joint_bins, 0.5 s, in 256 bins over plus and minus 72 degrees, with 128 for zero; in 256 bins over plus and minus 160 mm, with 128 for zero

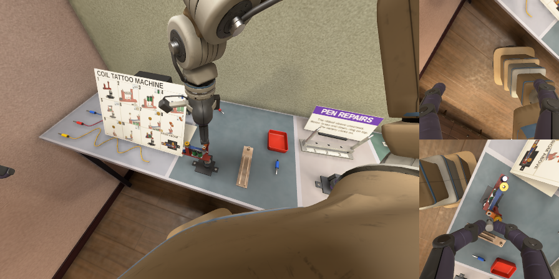R joints 136 9 -113 113 -58 34 -150, 320 -104 1040, 0 0 -100, 97 -25 0, 8, tips 0 -12 146, 0 12 146. L joints 163 38 -124 119 -82 54 -113, 283 300 1165, 0 0 -100, 0 -100 0, 126, tips 0 75 146, 0 -74 147. Torso joints 497. Base. Camera 89 -26 1357, 55 -23 -81, -38 -92 0

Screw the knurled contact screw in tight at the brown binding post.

128 127 128 128 128 128 126 0 128 128 128 128 128 128 128 128 128 128 128 128 128 255 128 128 128 128 128 128 128 128 128 128
